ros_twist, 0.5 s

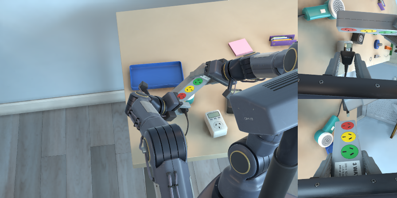R 332 -442 193, 76 0 -66, 59 43 68, 58. L 344 -335 140, -36 -67 -64, -52 -43 74, 30. Camera -32 503 1373, 32 -53 -79, -88 -48 -4

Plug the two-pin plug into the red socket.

right_twist: {linear: {x: 0.000, y: 0.005, z: 0.002}, angular: {x: -0.03, y: 0.00, z: 0.03}}
right_gripper: {position: 0.048}
left_twist: {linear: {x: 0.004, y: -0.005, z: 0.000}, angular: {x: 0.00, y: 0.01, z: 0.02}}
left_gripper: {position: 0.000}
